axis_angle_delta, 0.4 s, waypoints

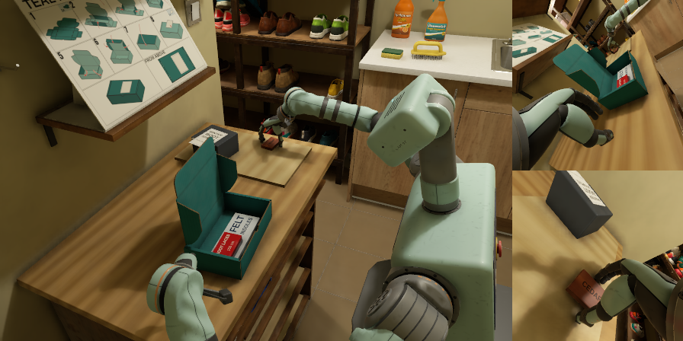R 659 -461 24, 0 0 -100, 99 -11 0, 63, tips 12 2 105, 18 77 105, 3 77 105. L 507 256 111, 15 -21 -97, -57 78 -26, 30, tips 13 -18 104, 17 -61 105, 4 -61 105. Base. Camera 118 688 767, 39 -73 -56, -90 -44 -4

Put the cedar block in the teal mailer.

right position: 0.0 0.0 -0.2; rotation: 0.30 0.95 -0.09 0.4; gripper: 3.7; thumb: 0.0 1.3 0.0; index: 0.0 -1.3 0.0; middle: 0.0 -1.4 0.0
left position: 0.0 0.0 0.0; gripper: 3.0; thumb: 0.0 0.0 0.0; index: 0.0 0.0 0.0; middle: 0.0 0.1 0.0
base: 0.0 0.0 0.0
